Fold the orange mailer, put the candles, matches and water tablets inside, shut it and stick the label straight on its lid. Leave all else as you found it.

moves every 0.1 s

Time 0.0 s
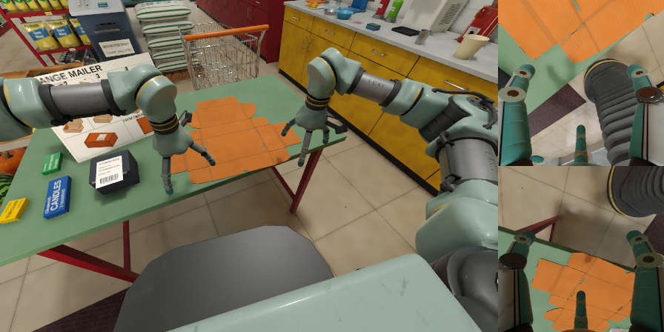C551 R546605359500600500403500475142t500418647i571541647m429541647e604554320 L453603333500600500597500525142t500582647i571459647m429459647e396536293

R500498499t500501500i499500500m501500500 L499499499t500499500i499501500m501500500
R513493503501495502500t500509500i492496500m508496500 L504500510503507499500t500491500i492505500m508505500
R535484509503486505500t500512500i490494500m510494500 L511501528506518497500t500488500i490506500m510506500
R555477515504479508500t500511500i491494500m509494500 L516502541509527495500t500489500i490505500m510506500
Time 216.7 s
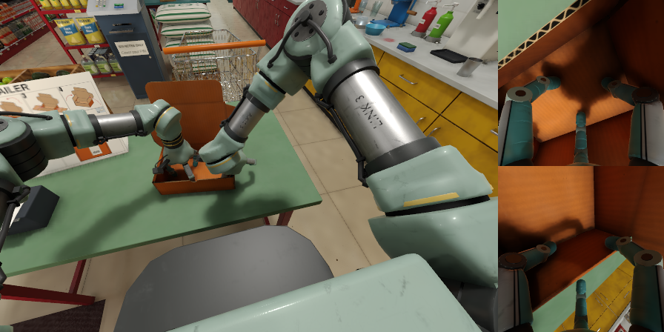C550 R490622355510580559553446565088t500449647i550522646m457525647e529521330 L445630350501600500400501491072t500544647i538479646m461477647e401550298

R502485500497496495500i495516499 Li500498501
R502483501499497496500t500502500i495508500m502499500
R502485501t500508499i491492500m508495499 Lt500506501i500497501
R501487500t500510499i492488500m509495499 Li500496501
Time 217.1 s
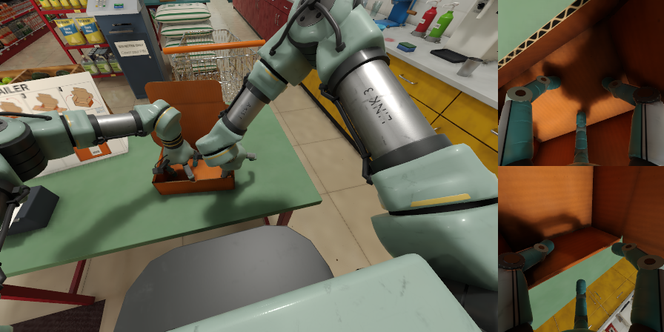C550 R490616354511581557546445569088t500446647i545531646m459524646e529516329 L445630349501600500400501491072t500544646i538480646m461478646e401550298

R502492500500502502500t500511499i492491500m508495499
R503496500500504503500t500502500i502500500m493504500
R505500500500506504500m491505501 Li501495501
R505501500500506504500t500502500
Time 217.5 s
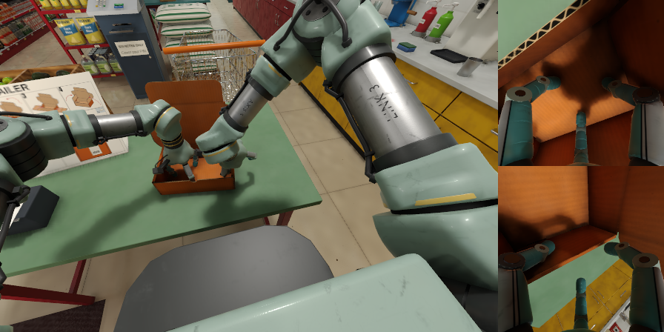C550 R491615354511581557551446567084t500447647i542525646m459524646e531515329 L445630349501600500400501491072t500544646i539479646m461478646e401550298

R504501500500505504500
R502501500t500504500 Li501494501
hold
Rt500504500 Lt500507501
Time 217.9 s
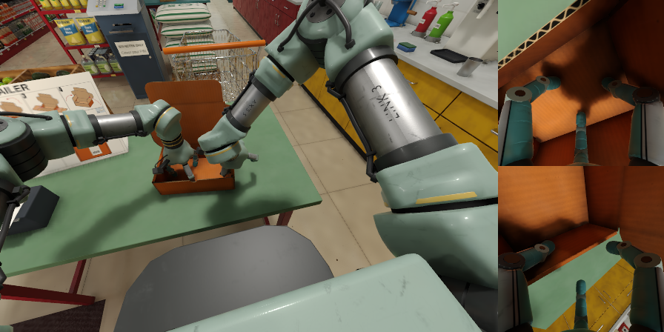C550 R491615354510582556556448565087t500448647i544526646m456525647e532516330 L445630350501600500400501491072t500544647i538479646m461478646e401550298

Rt500504500 Li501493502
R502500501t500504500
hold
R502501501t500505500 Li502492501m501500500
R501502501500499498500 Lt500508500
R501505501500498498500
R501507502500498498500
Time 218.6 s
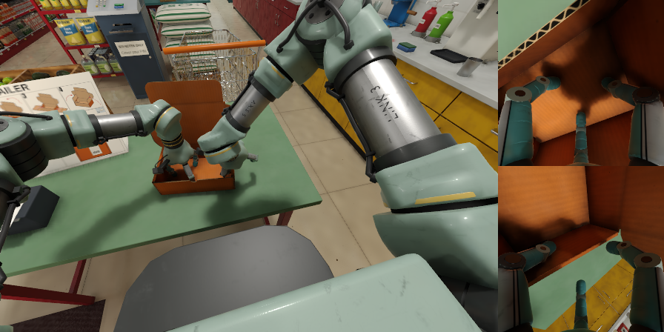C550 R491616354510582556555448565086t500449646i544526646m456525647e532516330 L445630350501600500400501491073t500544646i538479646m461477646e401550298

R502508502500499498500 Li502491502
R503508501500499498500
R504508501
R504510501500498498500 Li503490502m501500501
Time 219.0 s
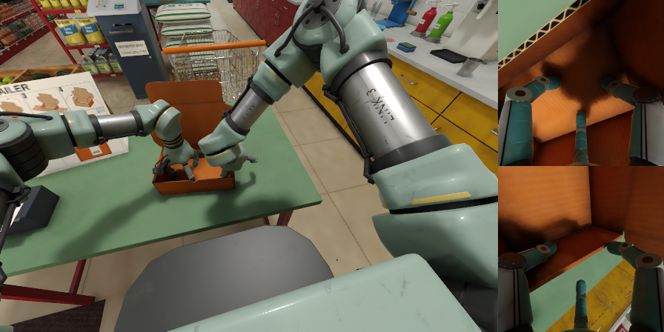C550 R491618354510582557554448566086t500450646i545528646m456525647e532518330 L445630350501600500400501491073t500544646i538479646m461478646e401550298

R505511501i500497501
R505511501t500502501i499495501 Lm502500501
R505512502499499497500 Li503489502
R505513502t500501501i498492502 Lt500508501i504489502
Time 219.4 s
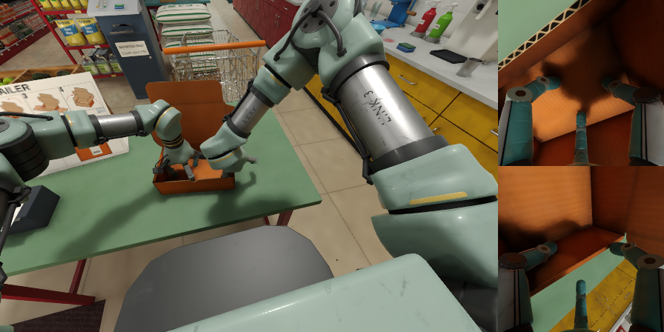C550 R491619355509581558553447566088t500450647i546531645m456525647e531519331 L445630350501600501400501491073t500544646i538479646m461478647e401550299

R505513502t500501500i497491502
Ri496490502
Ri495488502 Li504489501m502500500
R505511502t500501500i493487502 Lt500509500i504488501
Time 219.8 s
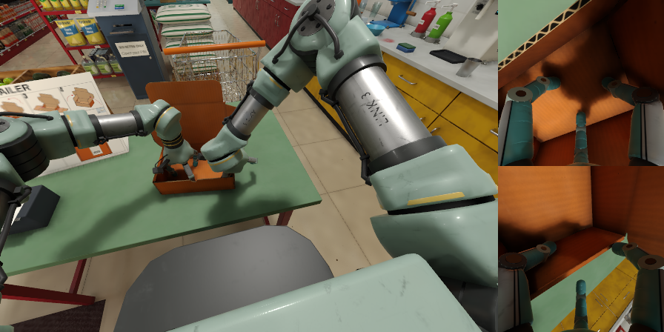C550 R491620355509580559553446565091t500449647i547534646m456525647e531520331 L445630350501600500400501491073t500544647i538478647m461477647e401550299

Ri492485502 Li505488501
Ri491484502
R504508501i490482501
R503502501i490481501
R501492500i489479500 Lm502500500
R501476499i489479500
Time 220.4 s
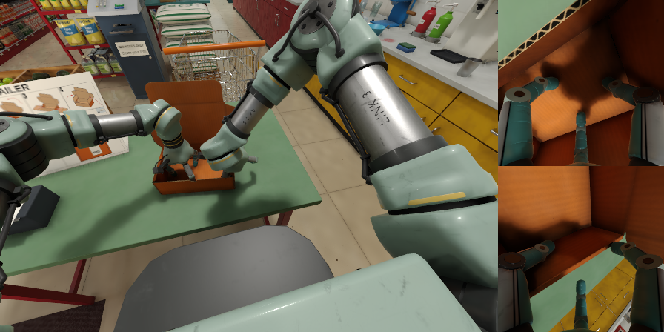C550 R491619355510580559553446565091t500446647i546531647m456525647e531519330 L445630350501600500400501491074t500545647i539476647m461478647e401550299

R505461497497502500500t500505500i490479499 Lt500508500i504491501
R518450499496512510500t500506500i496491499 Lt500507500m501500500
R536450501495524521500t500507499i504508500 Li503492501
R556463505493532528500t500510499i506513500 L497508498i503493501
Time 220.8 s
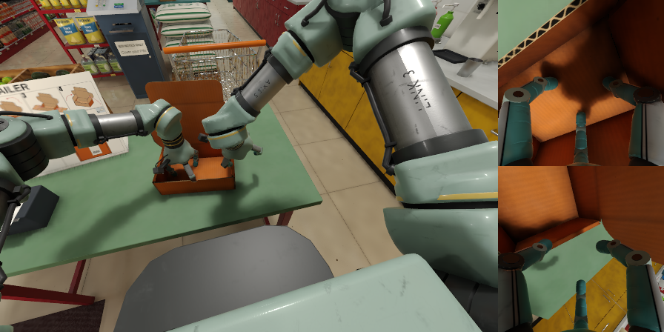C550 R494606354509583555562452562082t500443647i537512646m456525647e545508328 L445630350501600500400501491075t500546647i540475646m462478646e402549298

R568479507492536531500i506511500 L497507498t500506500i503494501
R571490509491537530500t500499500 L495506497i503494502
R571492509490538529500t500497500 L491506495i503495502
R570492508488539527500t500497500e603538468 L484506492500499500500
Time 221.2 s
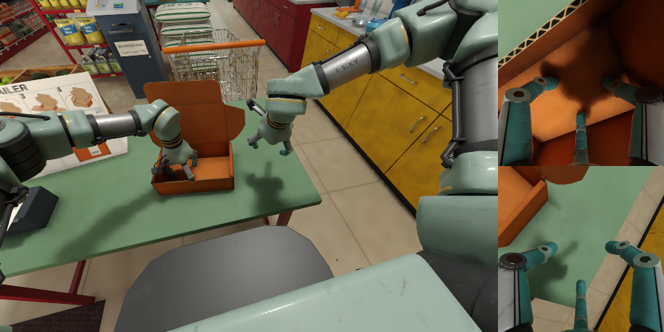C550 R521598356496590543597493522084t500451646i544525647m456525647e585513323 L444630349501600500400501491075t500546647i539475647m462478646e400549297

R571492508487540526500 L477507489501498500500t500505500
R572493508486540524500 L470507486501498500500t500504500i504496502
R572493508485540523500 L465507484501497500500m500499501
R571492508483540521500 L461507483500497500500t500503500i505498501m499500500
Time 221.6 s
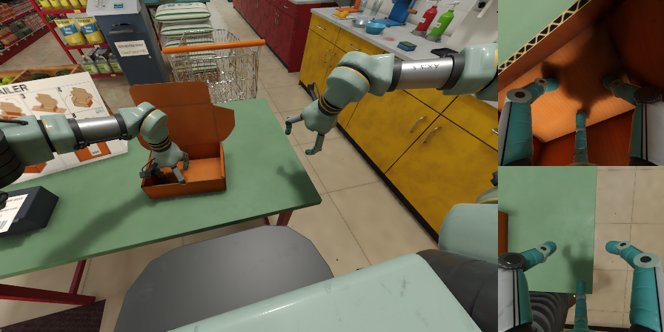C550 R544596359486594532595522477085t500450646i544525647m456525647e616528307 L436630346501600500401501489074t500547647i537474647m462478646e392549292

R570492508482541520500 L458507482500497500500m499500500
R570492508481541518500 L455508480500497500500t500502500i506499501
R570493508479541517500 L452508478501497500500i506499501m498500500
R570493508478540515500e511506484 L451508477500497500500i506500501
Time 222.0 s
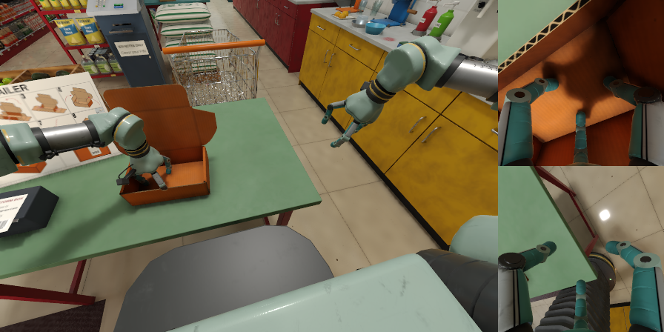C550 R574593363474595518556530423085t500450646i544525647m456525647e628536294 L420630339501600500401501485075t500547647i538475647m462478646e382548284

R564493507479537513500e505502492 L450508477500497500500t500501500
R541494504486524508500 L451508478500497500500i507501501
R517497501 L451508478501496500500
R501498500499502499500 L453509478i507502501
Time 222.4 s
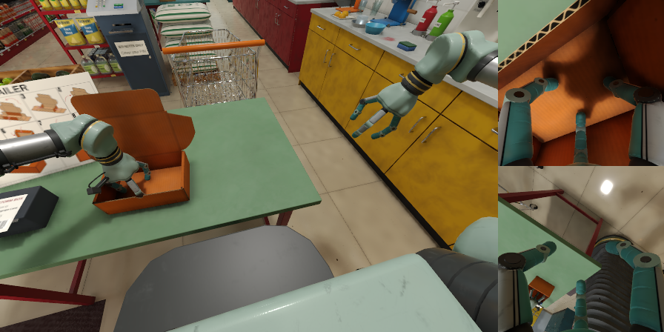C550 R591592364466594509522518404085t500450646i544525647m456525647e630537291 L403630333501600500402501481075t500547647i539475646m462477646e372548273

L455509479500497500500t500500499
R498498499 L458509480500497500500i506503502
L462509482t500499500
L467509484501498500500i505503501m498500501e489502482
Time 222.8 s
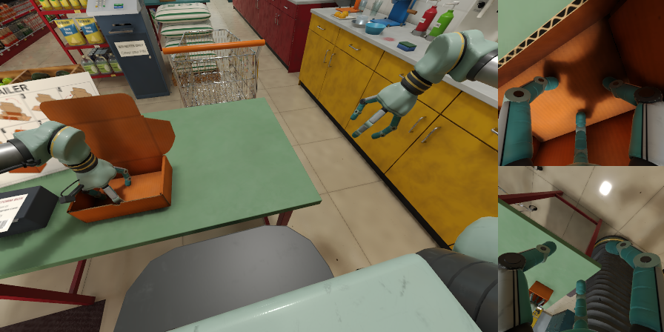C550 R591592365467594510522518404085t500450646i544525647m456525647e630537291 L390630327501600500403501477075t500546646i540476646m462478646e367548264

L472509486
L478509489i505504501m498500501
L485509492500499500500
L490509494
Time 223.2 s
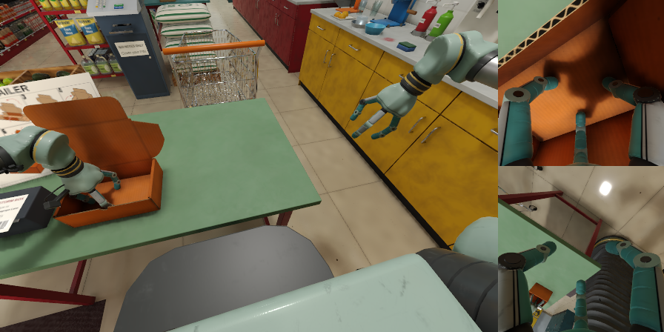C550 R591592365467594510522518404085t500450646i544525647m456525647e630537291 L383630324501600500403501476075t500545646i540476647m462477646e364548260

Li504505502m497500501
Li503504501
Li502504501
Lm496500501
Li501504501
hold
R498498499
R498497499 Li500504501
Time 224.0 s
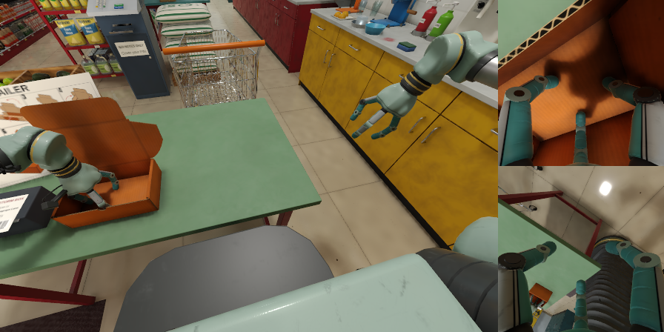C550 R591592365467594510522518404085t500450646i544525647m456525647e630537291 L382630324502600500403502475075t500545646i541477647m462477647e364548259

Lm495500501
Lt500500501
Li499504500
Lm495500500
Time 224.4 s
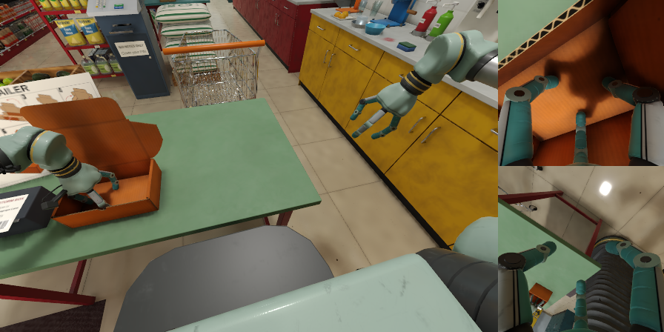C550 R591592365467594510522518404085t500450646i544525647m456525647e630537291 L382630324501600500403501475075t500545647i541477647m461477647e364548259

Lt500502500m494500500
L497500496t500511500i507499500m487495499
L497486496t500523500i516494500m478489499
R498498499 L497468496t500527499i521491500m476487498
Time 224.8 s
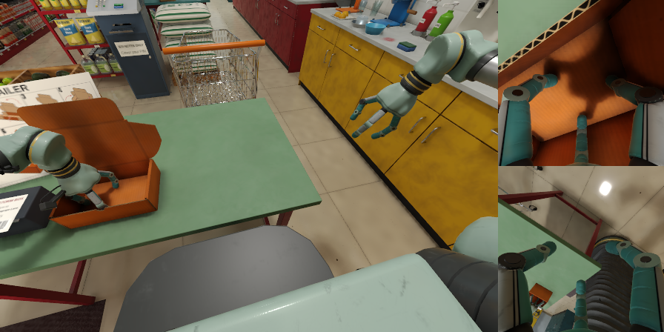C550 R591592364467594509522517404085t500450646i544525647m456525647e631537291 L382630322501600500403501475095t500556647i547476647m449473647e364547258

L500452497t500515499i511492499m490493499
L502449495501504500500t500502499i502496499m502499500
L503453494500510500500t500496500i497498500m507502501
L508464491500524500500t500495500i498499500
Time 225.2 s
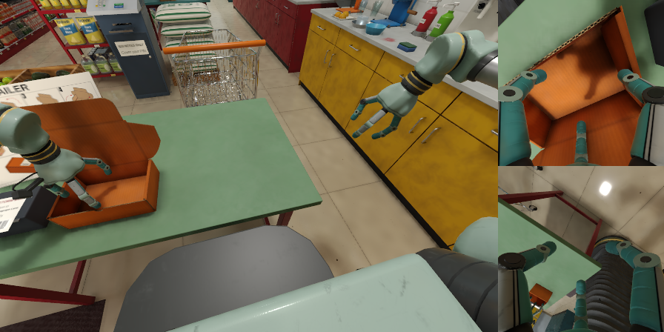C550 R591592364467594510522518404085t500450646i544525647m456525647e631537291 L382612321501600501402501480117t500568646i557468647m442467646e363539254

L515475485500541500500
L522486479500553500500e499486491
L527491475500559500500e499488492
L529493475501560500500e499490492
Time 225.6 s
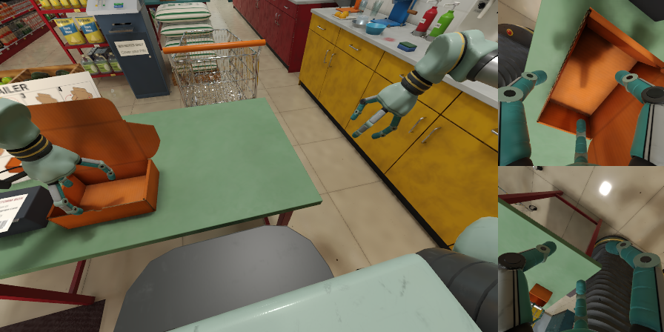C550 R591591364467594509522517404085t500450646i544525647m456525647e631537291 L389605315501600500408501539113t500565646i556468647m444468647e363533250

L530494475501560500500e499491493
L529495475501559500500
L529495475500559500500
L529495475500560500500
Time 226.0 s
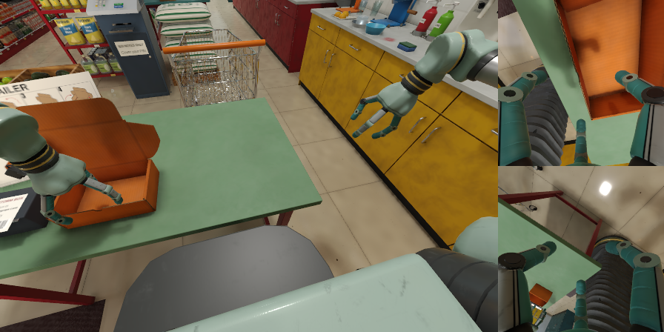C550 R591591364467594510522517404085t500450646i544525647m456525647e631537291 L400604306501600501461500592113t500565646i556468647m444468647e362530247

L529495475500560500500
L523496480500547500500
L512497488500526500500
hold
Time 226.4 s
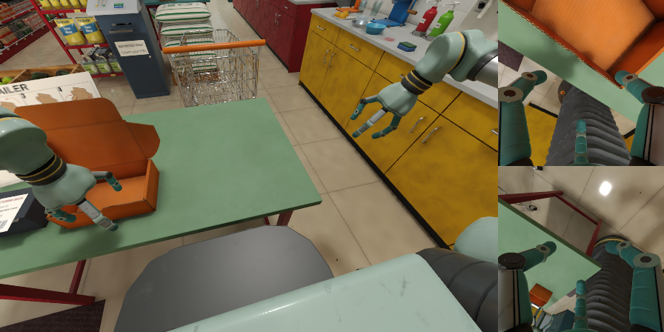C550 R591591364467594510522518404085t500450646i544525647m456525647e631537291 L409602299500600501521499598113t500565646i556468647m444468647e363528247

hold
hold
hold
L500499499
L499499498
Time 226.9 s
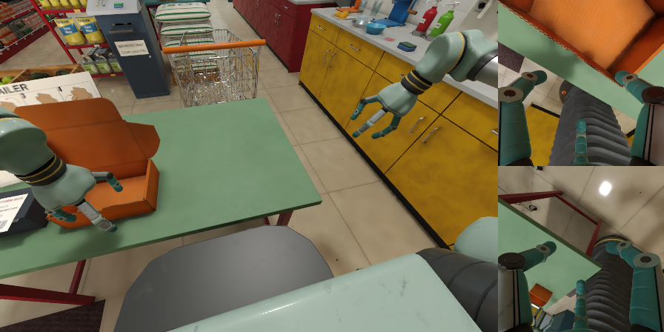C550 R591591364467594510522517404085t500450646i544525647m456525647e631537291 L409602299501600500521500598113t500565646i556468647m444468647e363528247

hold
hold
hold
hold
B501505500
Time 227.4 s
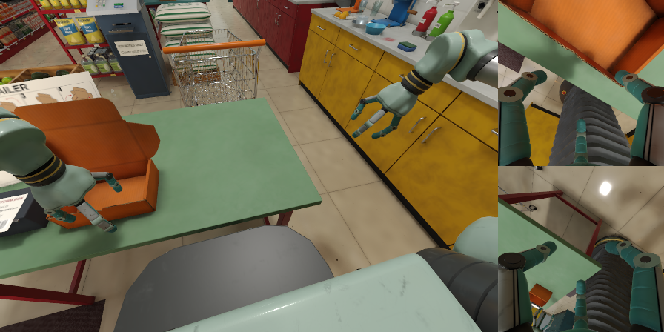C550 R591591364467594510522517404085t500450646i544525647m456525647e631537291 L409602299501600500521500598113t500565646i556468647m444468647e363528247

B502513500
B504521500
B506529499
B507538499
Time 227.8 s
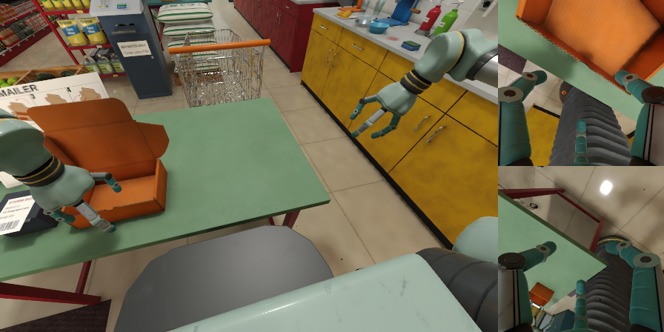C550 R590591365467594510522518404085t500450646i544525647m456525647e632537291 L408602299501600500521500598113t500565646i556468647m444468647e363528246

B508546499
B510552500
B511557500
B512562499
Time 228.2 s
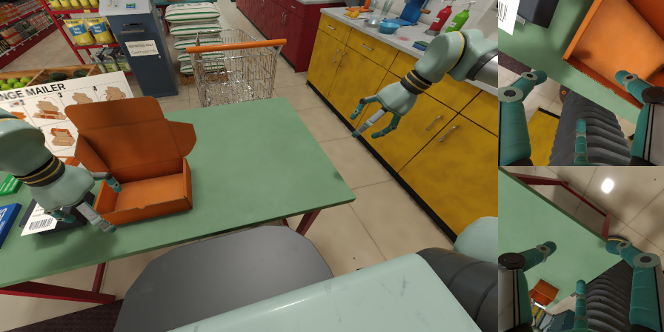C550 R591591365467594510522518404085t500450646i544525647m456525647e630537291 L408602299501600500521500598113t500565646i556468647m444468647e362528247

B512566499
B513569499
B513570499
B514571499
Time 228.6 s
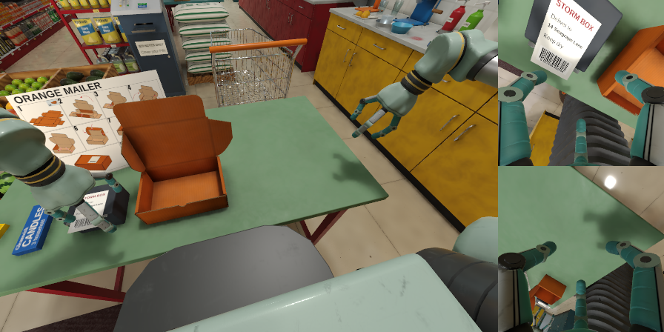C550 R591591364467594510522517404085t500450646i544525647m456525647e631537291 L409602299501600500521500598113t500565646i556468647m444468647e362528247

B513571499
B513570499
B513567499
B512564499
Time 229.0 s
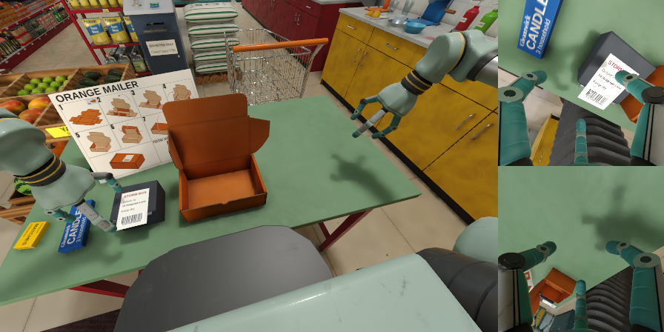C550 R592591364468594510522517404085t500450646i544525647m456525647e635537291 L409602299501600500521500598113t500565646i556468647m444468647e367528247

B511559499
B510554500
B509547500
B508540499
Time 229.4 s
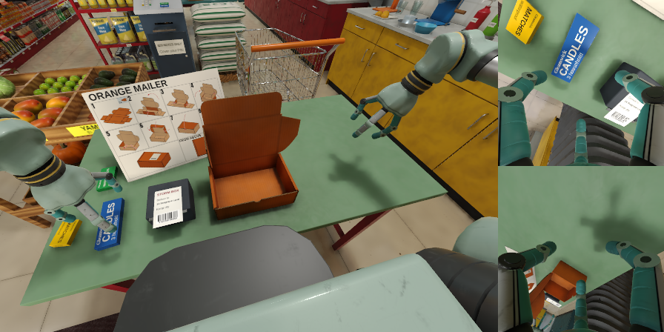C550 R592591364468594510522517404085t500450646i544525647m456525647e634537291 L409603299501600500521499598113t500565646i556468647m444468647e366528247

B506533499
B505525500
B503516500
B501507500
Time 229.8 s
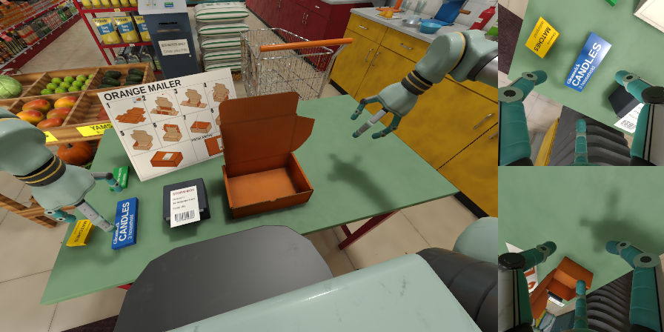C550 R592591364468594510522517404085t500450646i544525647m456525647e632537291 L409603299501600500521499598113t500565646i556468647m444468647e364528247

hold
hold
hold
hold
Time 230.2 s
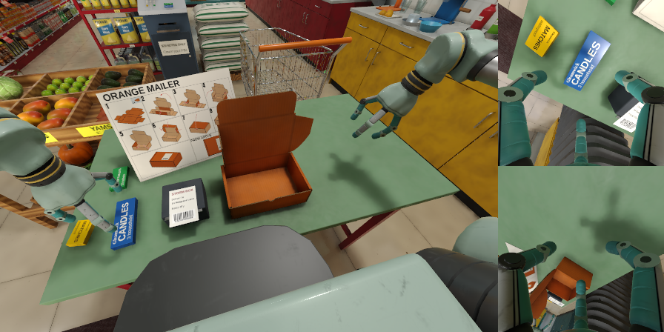C550 R591592364467594510522518404085t500450646i544525647m456525647e630537291 L409602299501600500521500598113t500565646i556468647m444468647e362528247

hold
hold
hold
hold
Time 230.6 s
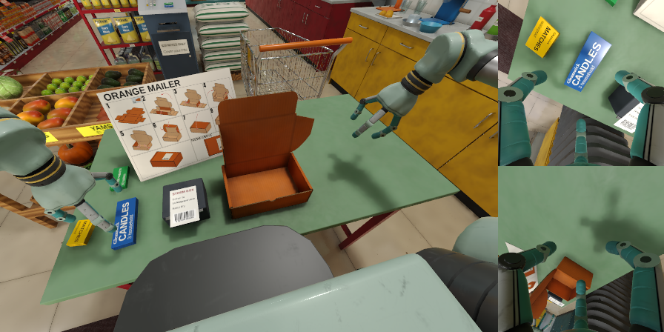C550 R591591364467594510522517404085t500450646i544525647m456525647e631537291 L409602299501600500521500598113t500565646i556468647m444468647e363528247

L502520506t500499500i498501500m502501500
L503542514500499501500t500491500i491505500m510505500
L503558516t500489500i490506500m511506500
L503558513t500490500i490506500m511506500
